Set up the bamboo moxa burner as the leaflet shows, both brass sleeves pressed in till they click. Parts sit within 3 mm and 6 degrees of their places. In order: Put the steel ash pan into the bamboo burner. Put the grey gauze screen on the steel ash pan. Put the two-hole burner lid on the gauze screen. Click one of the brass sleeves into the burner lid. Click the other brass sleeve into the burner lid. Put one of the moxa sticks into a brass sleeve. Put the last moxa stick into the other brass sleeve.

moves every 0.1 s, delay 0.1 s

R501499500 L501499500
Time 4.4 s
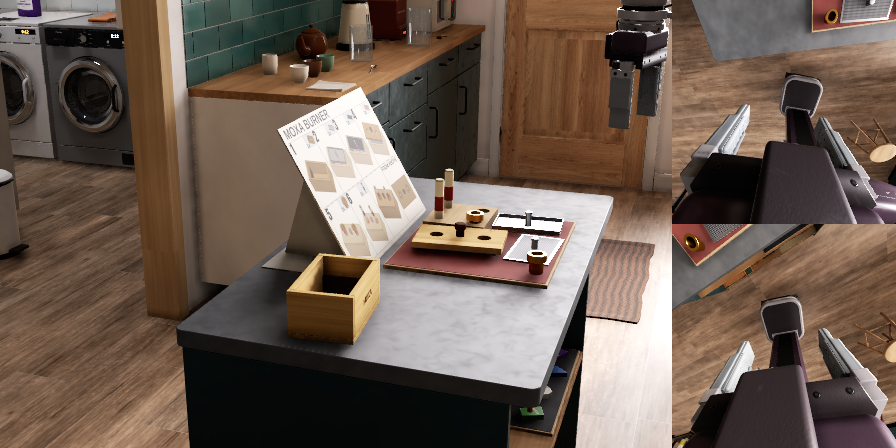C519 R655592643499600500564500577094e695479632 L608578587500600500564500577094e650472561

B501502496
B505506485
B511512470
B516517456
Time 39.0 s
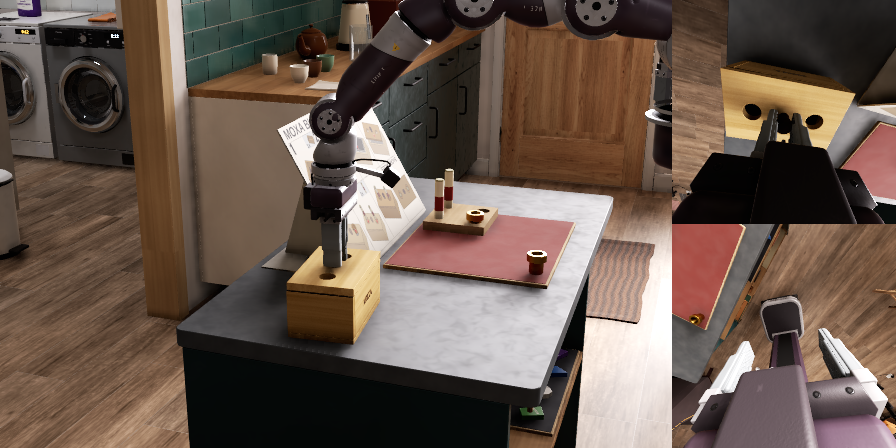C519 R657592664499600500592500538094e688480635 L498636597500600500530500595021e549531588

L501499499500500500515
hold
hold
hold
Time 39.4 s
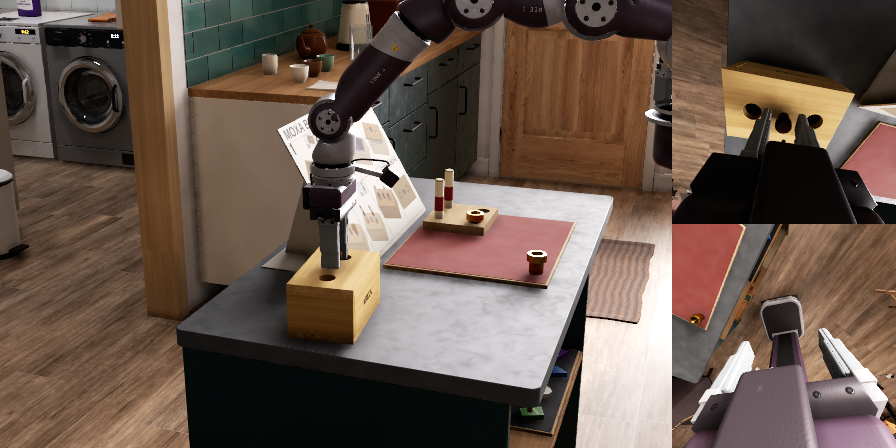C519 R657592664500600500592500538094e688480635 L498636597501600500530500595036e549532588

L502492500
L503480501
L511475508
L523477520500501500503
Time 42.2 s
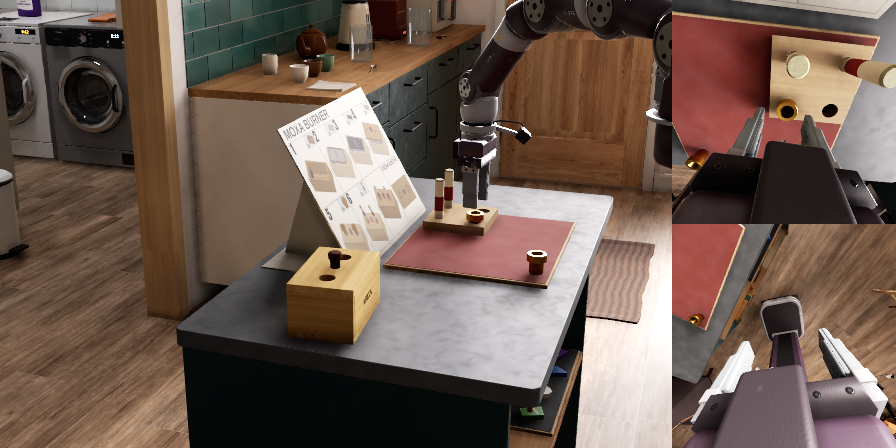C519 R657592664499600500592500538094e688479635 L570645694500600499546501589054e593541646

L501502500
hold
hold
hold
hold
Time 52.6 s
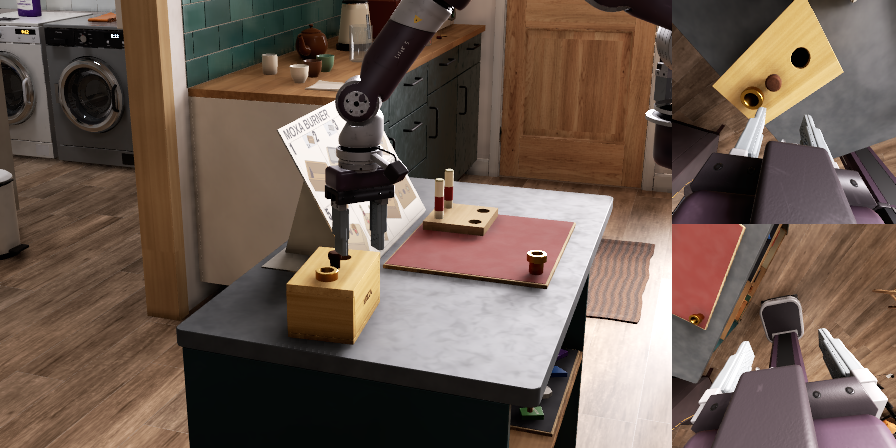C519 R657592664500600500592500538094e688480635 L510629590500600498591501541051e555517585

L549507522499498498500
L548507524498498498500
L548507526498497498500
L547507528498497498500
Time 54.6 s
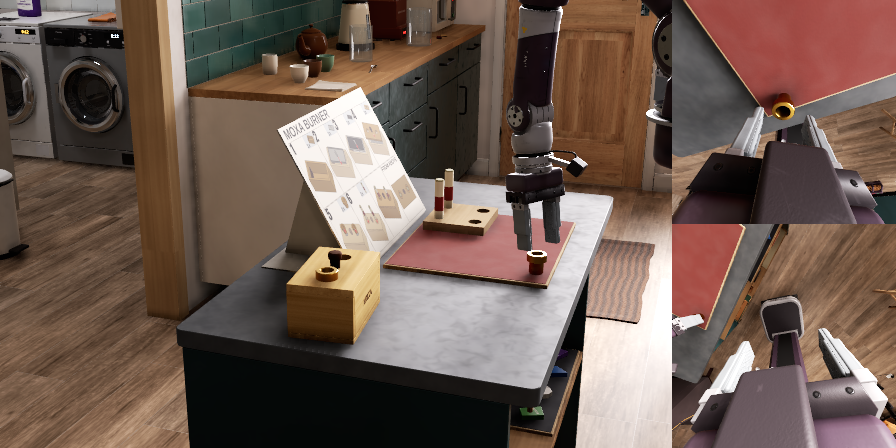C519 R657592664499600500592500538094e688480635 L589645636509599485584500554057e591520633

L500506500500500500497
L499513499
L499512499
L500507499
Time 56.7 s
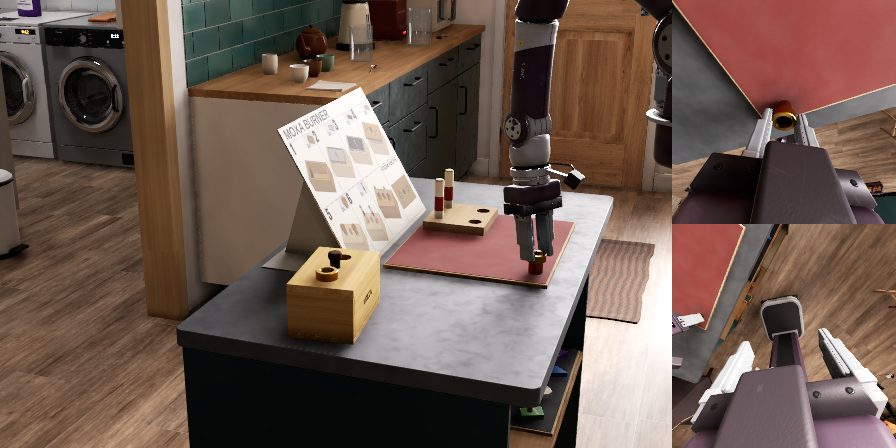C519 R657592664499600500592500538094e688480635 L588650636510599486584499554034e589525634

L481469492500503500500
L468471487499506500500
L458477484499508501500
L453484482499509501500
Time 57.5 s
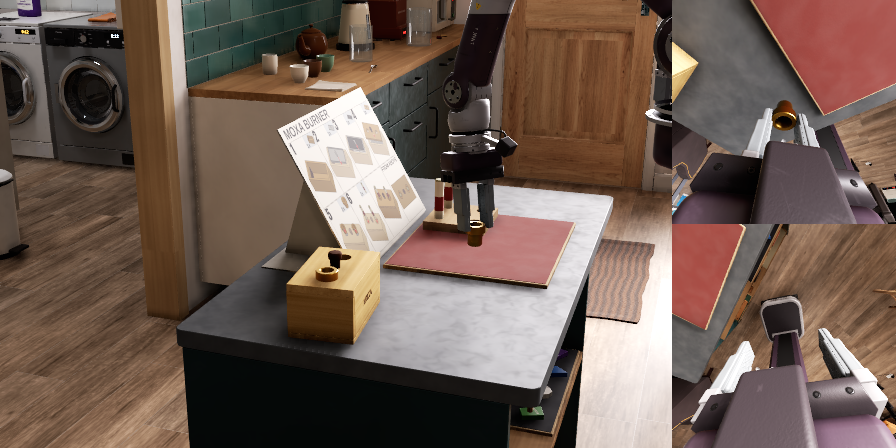C519 R657592664499600500592500538094e688480635 L556633625507599484593499536034e575512617

L451487481499508501500
L452488481500509501500
L452487482500509501500
L451487482499509502500
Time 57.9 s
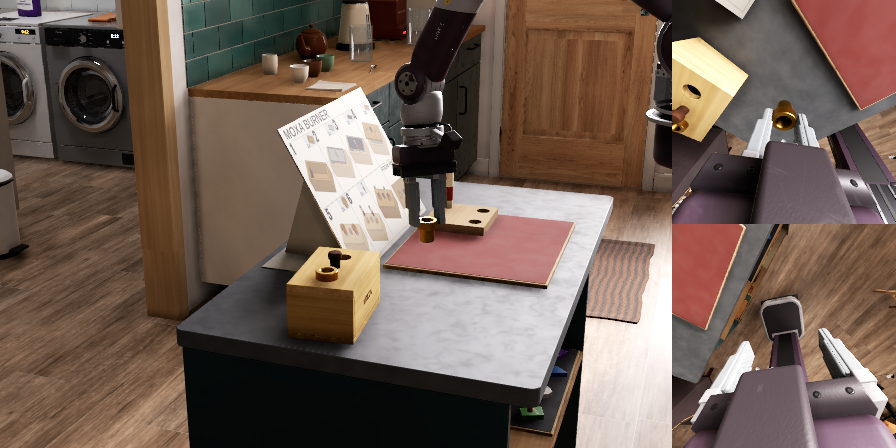C519 R657592664499600500592500538094e688480635 L534628618506599484597498524034e567513609

L451488482499509502500
L451489482500509501500
L453493482500509501500
L457500483500508501500
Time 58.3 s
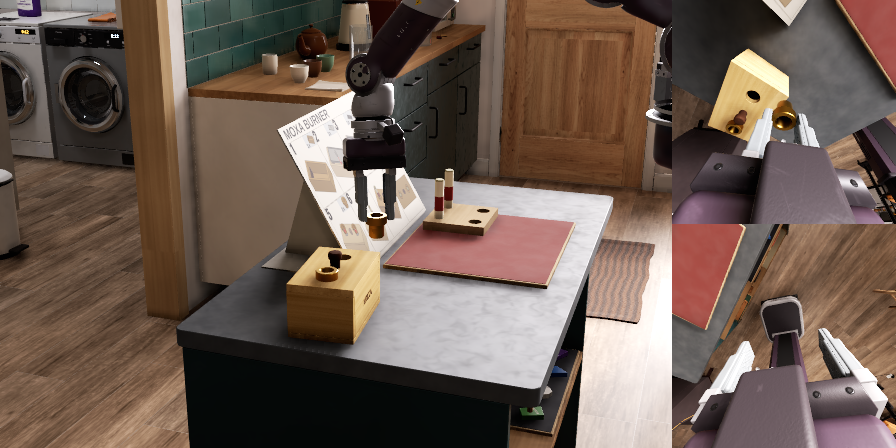C519 R657592664499600500592500538094e688480635 L513623611503599483599499511034e559518603

L471509489500505501500
L486514495
L496510498
L500504499
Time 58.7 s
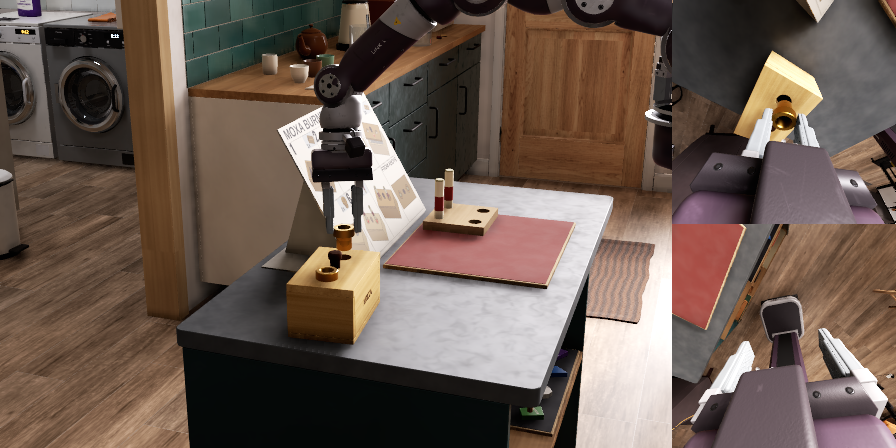C519 R657592664499600500592500538094e688479635 L502628608502599483600499505034e554528600

L501500499
hold
hold
hold
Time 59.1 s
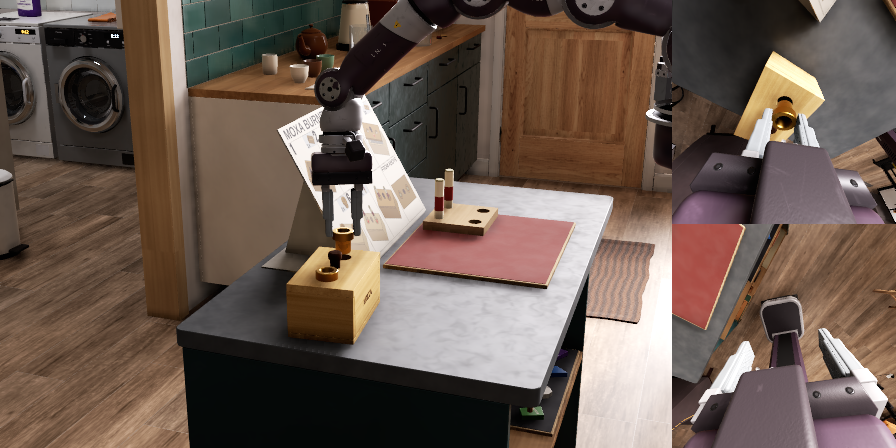C519 R657592664499600500592500538094e688479635 L501629608501599483600499505034e553529600

hold
hold
L502498500
hold
L502498500
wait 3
L501501499
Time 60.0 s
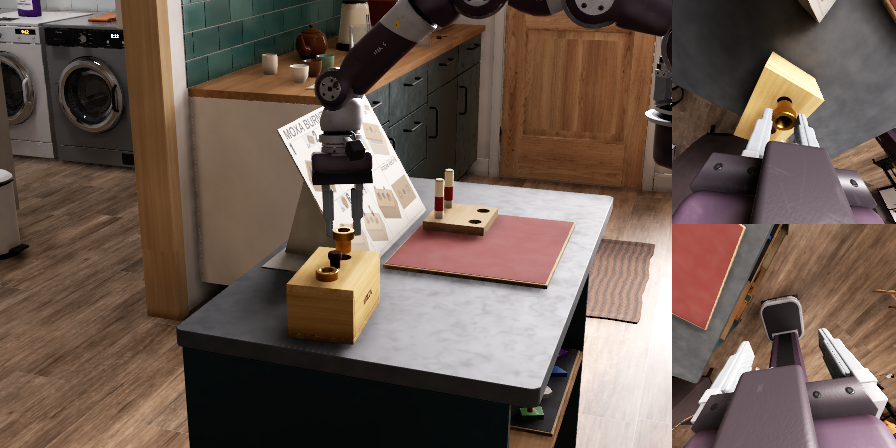C519 R657592664500600500592500538094e688480635 L502629608501599483600499505034e553529600

L501504499
L501505499
L502505499
L502508499
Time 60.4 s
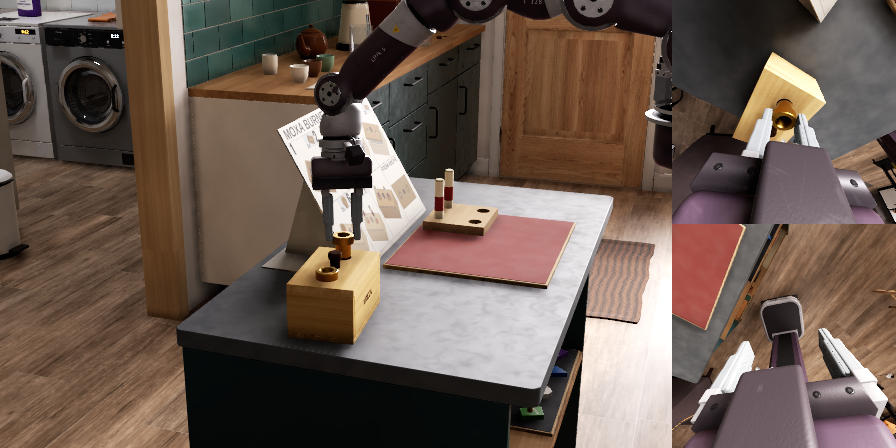C519 R657592664500600500592500538094e688480635 L502631608501599483600499505034e553531600

L501511500
L501510500500500501500
L501509500
L502508499
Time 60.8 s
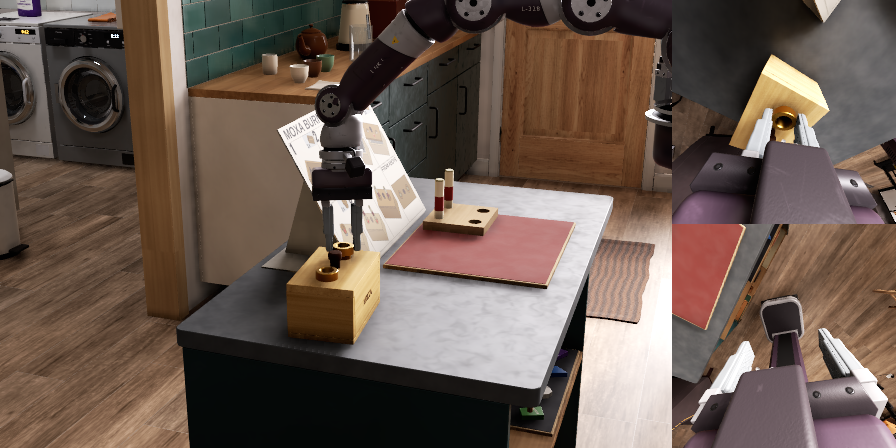C519 R657592664500600500592500538094e688480635 L502636608501599483600500504034e552534600

L502507499
L502508499
L502510499
hold
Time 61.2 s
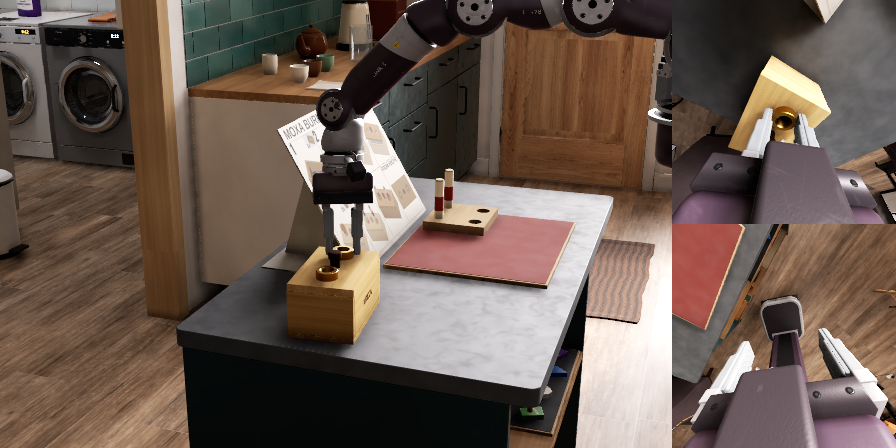C519 R658592664499600500592501538094e688480635 L502637608500599483600501504034e552536600

L502508499
L502503499
L502498499
L502495499
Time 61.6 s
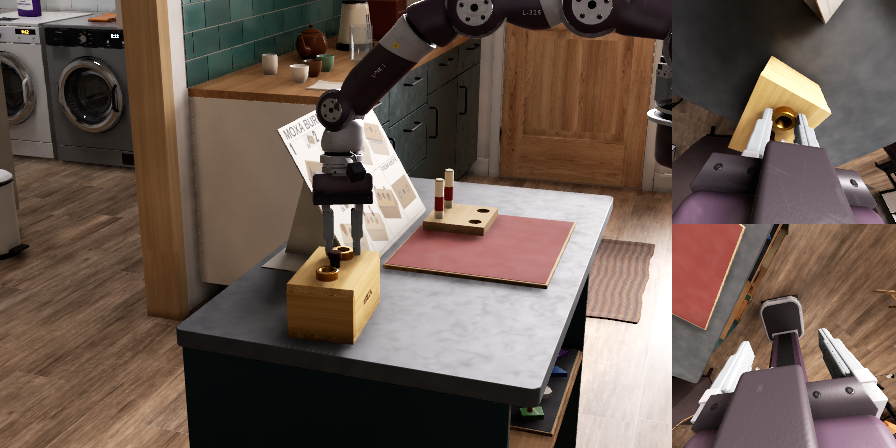C519 R657592664499600500592500538094e688480635 L501637608500599483600501505034e552536600

L502494499
hold
hold
hold
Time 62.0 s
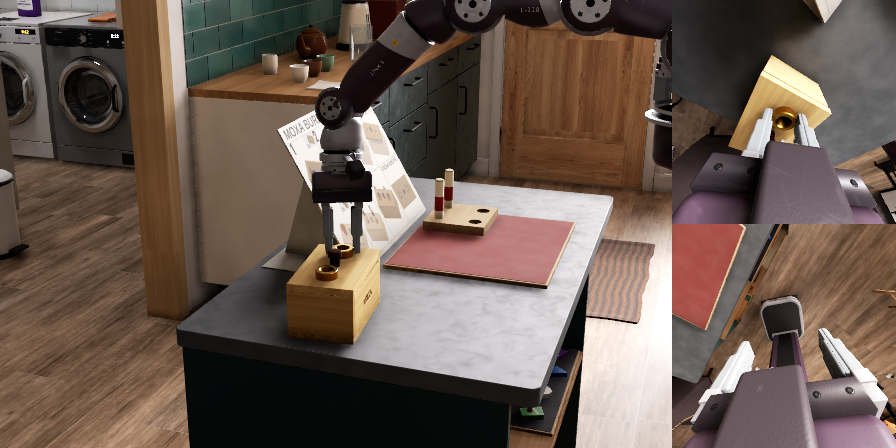C519 R657592664500600500592500538094e688480635 L502636608501599483600500505034e552535600

hold
L501499500
L501501500
hold
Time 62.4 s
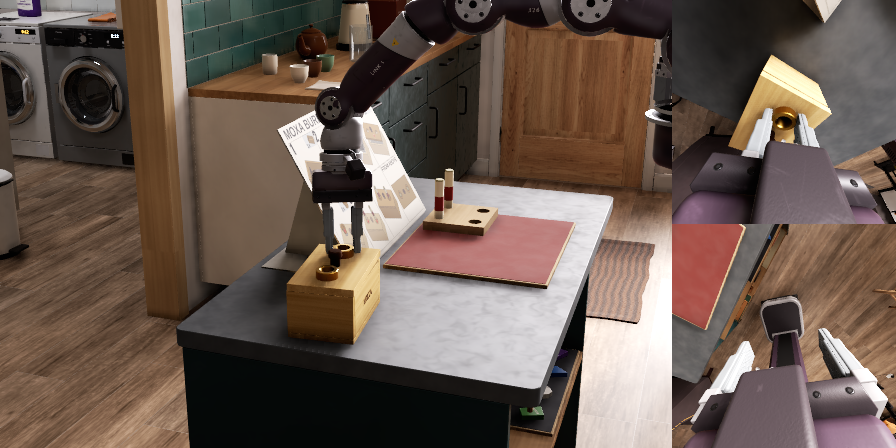C519 R657592664500600500592500538094e688479635 L502636608501599483600500505034e552535600

L502499499500500500514
hold
hold
L501499500
L501497500
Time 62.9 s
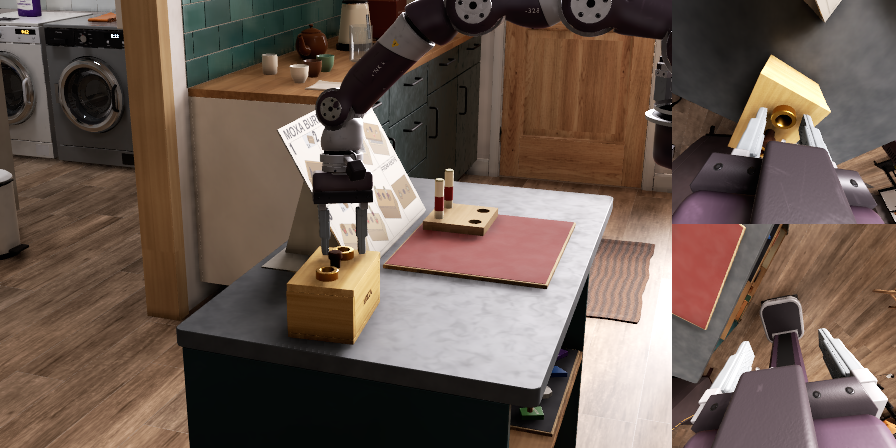C519 R657592664500600500592500538094e688479635 L502636608501598483600500505048e552535600

L503487503
L507478509
L515481524503500500500
L521488539505499500500
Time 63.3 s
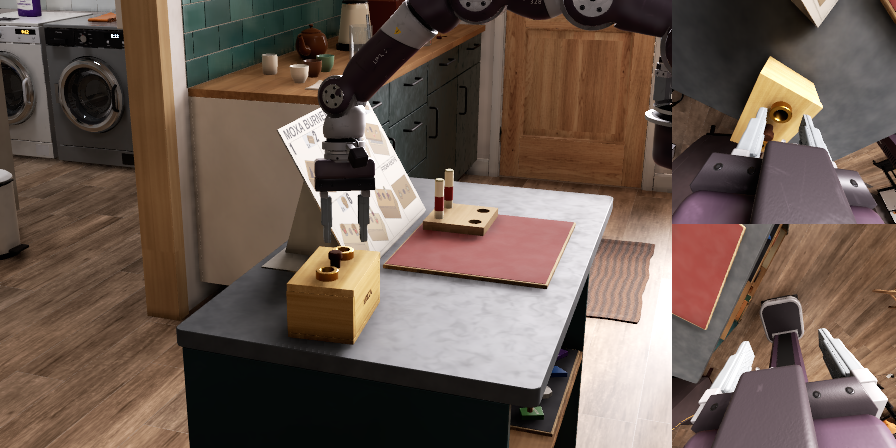C519 R657592664500600500592500538094e688480635 L503631611501599483600500505048e554531601

L524493546505499500500
L525496547505499501497
L525498547505499500497
L524497547506499500500
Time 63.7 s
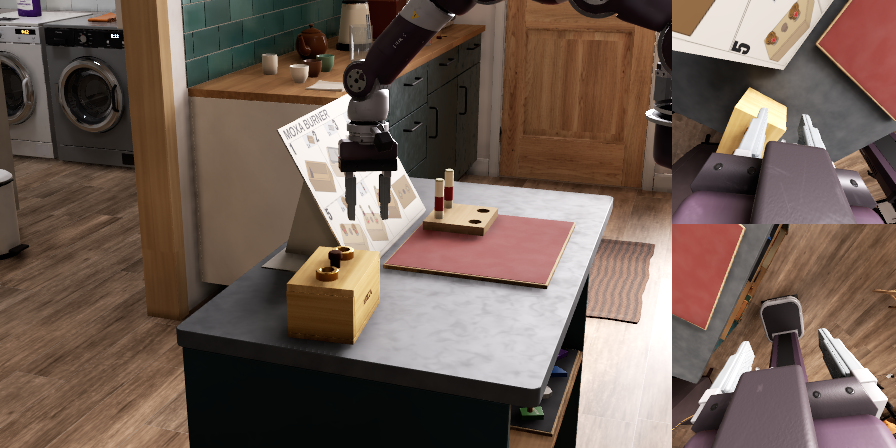C519 R657592664500600500592500538094e688480635 L514628631500600490600501506045e559525610

L525497547506499500500
L526497547505499500500
L525497547505499501500
L525497547506499501500
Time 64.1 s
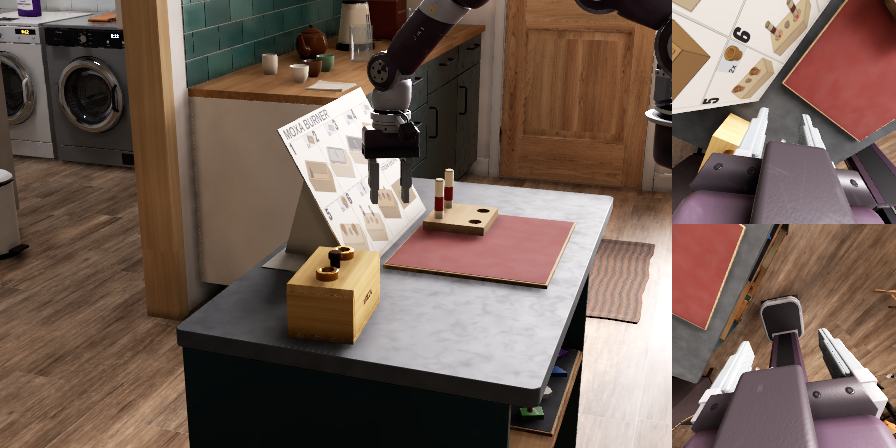C519 R657592664500600500592500538094e688479635 L525628651500600497600501508045e566524619

L525496548506498500500
L524496547506498500500
L525497547506499500500
L525497547506499500497
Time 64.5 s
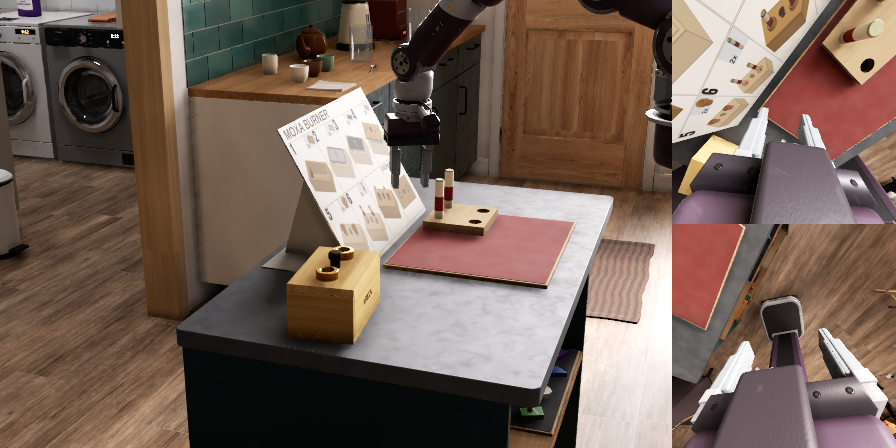C519 R657592664500600500592500538094e688479635 L536626671499600505599501510045e573525628

L525497548506499501500
L525497547506499501500
L524498546506499501500
L522500543506499500500
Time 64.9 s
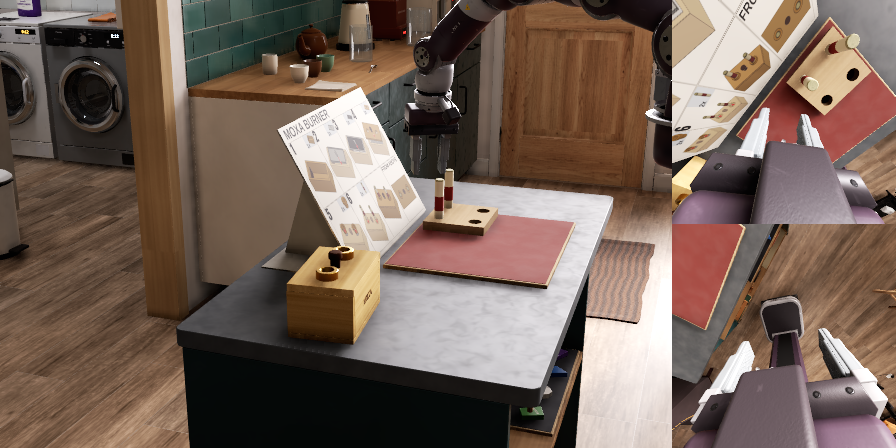C519 R657592664500600500592500538094e688479635 L547626692498599513599500512042e581529636

L516506530
L509510516
L504508506
L501504501
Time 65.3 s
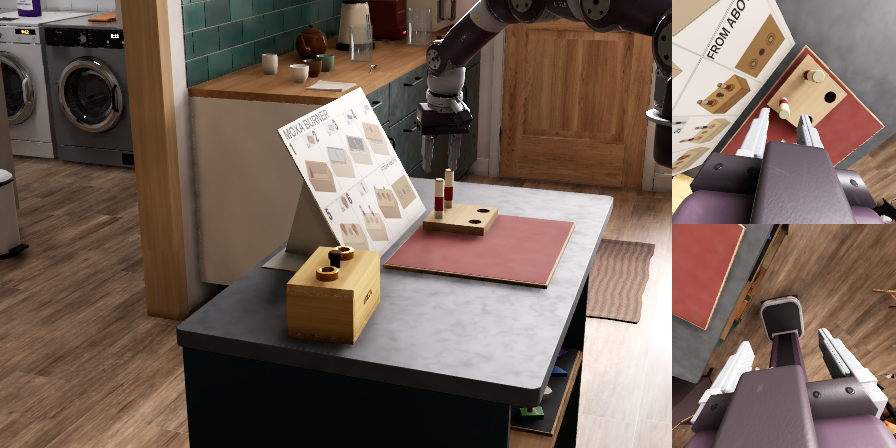C519 R657592664499600500592500538094e688479635 L553629703498599516599500513042e585536641

hold
hold
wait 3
L501499498
hold
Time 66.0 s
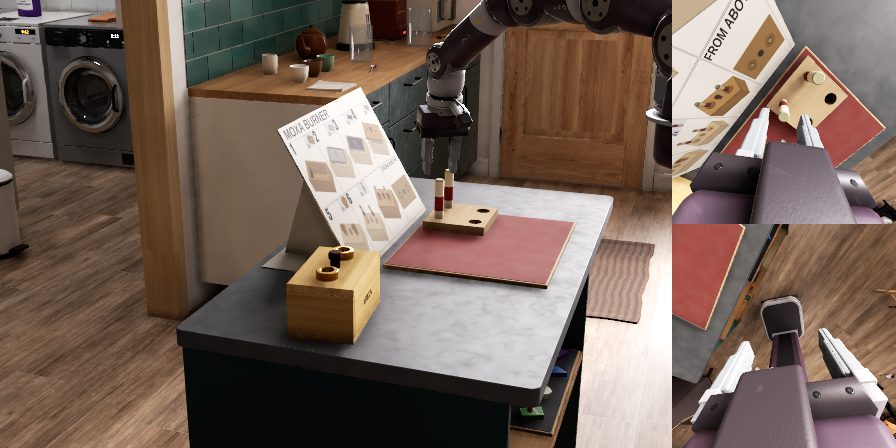C519 R657592664499600500592500538094e688479635 L553630703498599517599500513042e585538642

hold
hold
L501509499500500501497
L502520499
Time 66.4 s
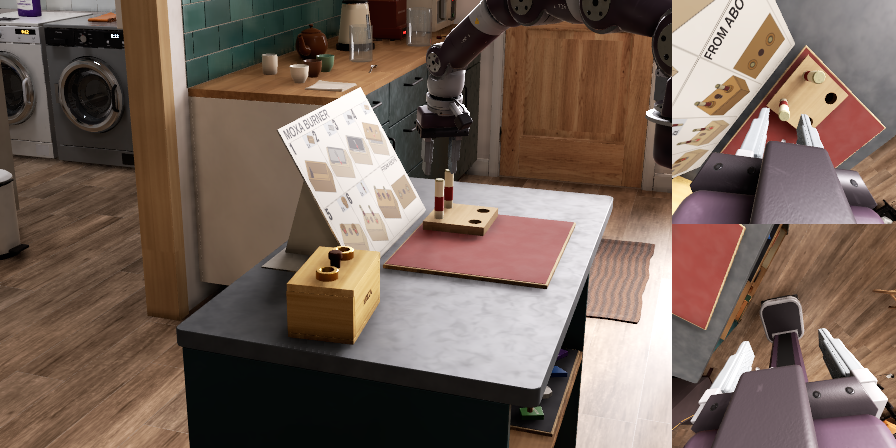C519 R657592664499600500592500538094e688479635 L553630703498599517599500513042e585537641

L502522500
L501517500
L501510499
L501504499
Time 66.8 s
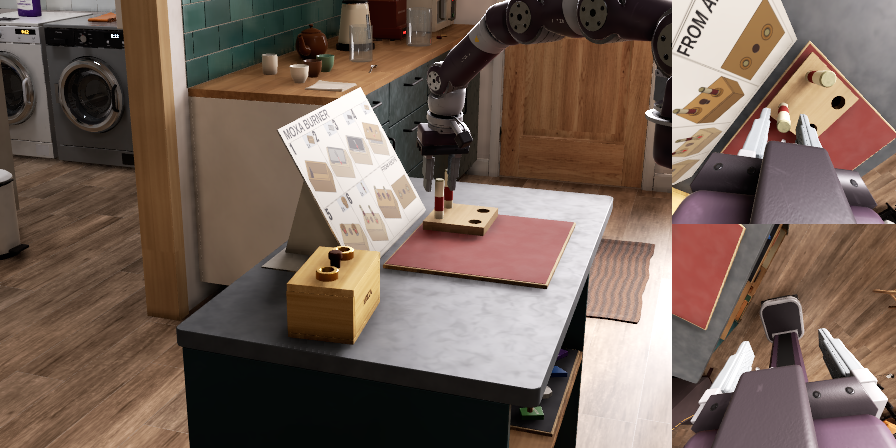C519 R657592664499600500592500538094e688479635 L553639703498599517599500513039e585545642

hold
hold
L501499499500500500461
hold
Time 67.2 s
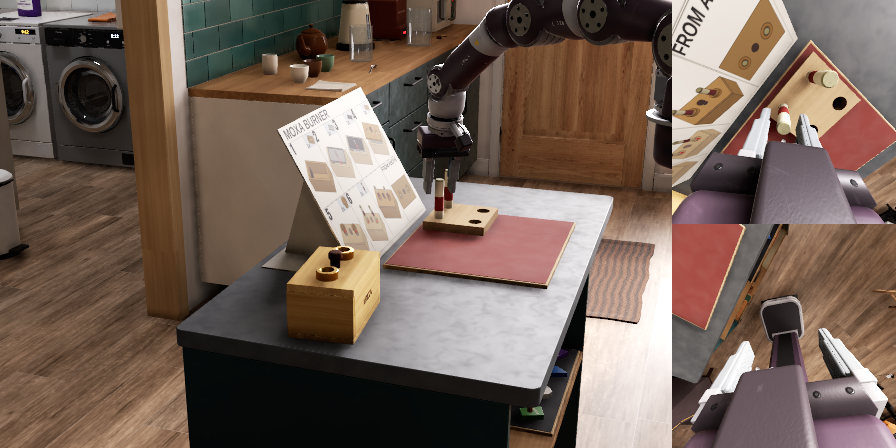C519 R657592664499600500592500538094e688479635 L553640703497599517599500513024e585546642

hold
hold
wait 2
L501486499
L501472496
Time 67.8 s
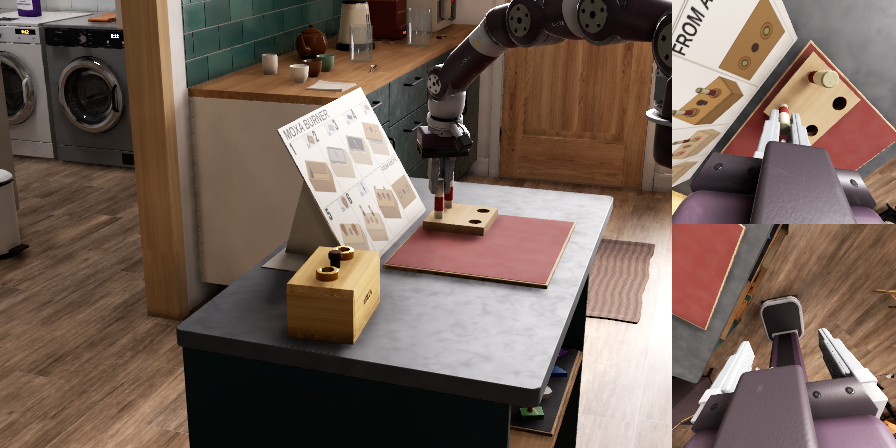C519 R657592664499600500592500538094e688479635 L553639703498599517599500513017e585546642

L496464487
L491464475
L486472464
L481482456
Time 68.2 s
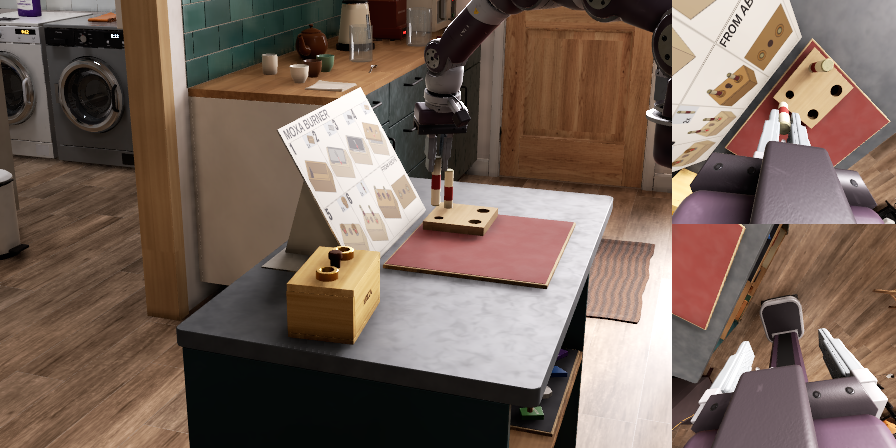C519 R657592664499600500592500538094e688479635 L550625696497598518599501513017e584531639

L479489453
L479491452
L480491452
L480491453
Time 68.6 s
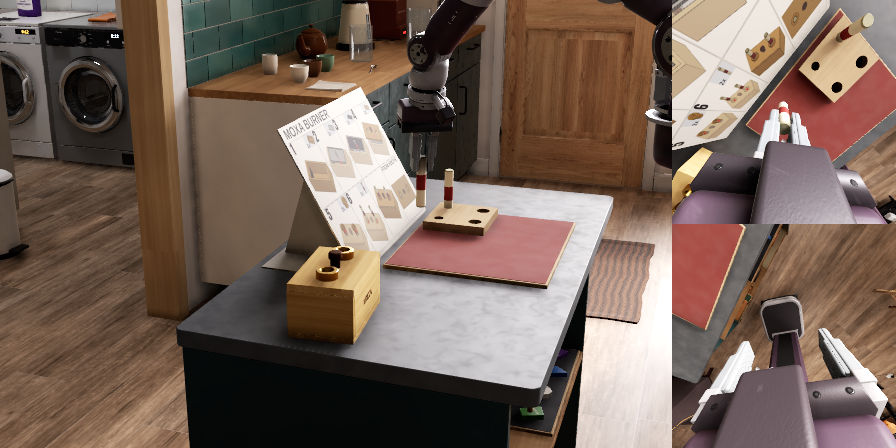C519 R657592664500600500592500538094e688479635 L540621676497598518599500513017e578519628

L480491452
L480491452
L480491453
L479491453
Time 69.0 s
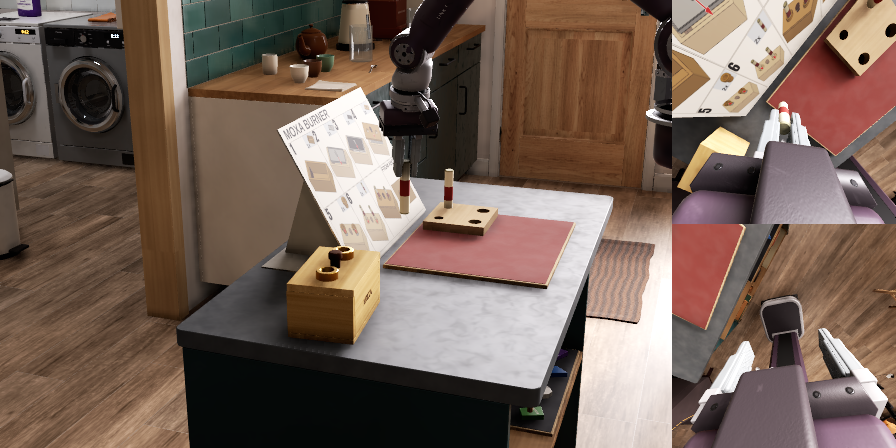C519 R657592664499600500592500538094e688479635 L530617656497598518599500513017e572512617

Re500501500 L480492452e486491474
L480491453
L480491453
L479491452
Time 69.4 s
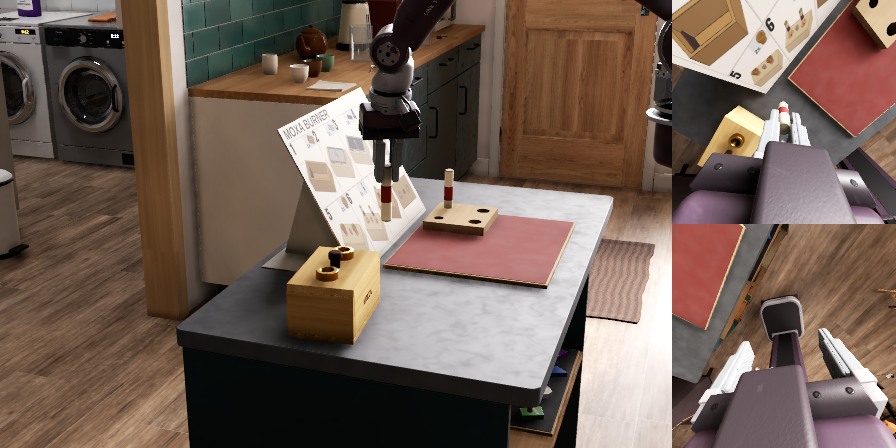C519 R657592664500600500592500538094e688480635 L520614636497598518599500513017e567508605

L480491453500501500500
L479491453
L479491453499500500500
L480492453
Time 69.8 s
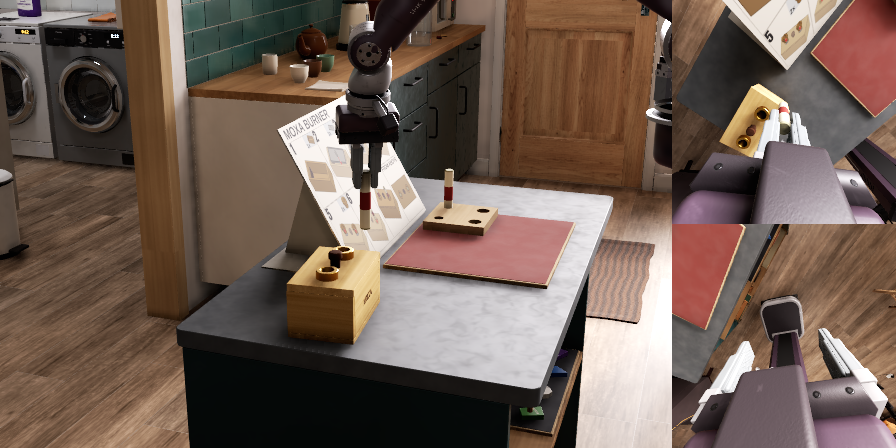C519 R657592664499600500592500538094e688480635 L510610616498598518599500512017e562507593

L480492453
L480492453
L481498455
L482505459
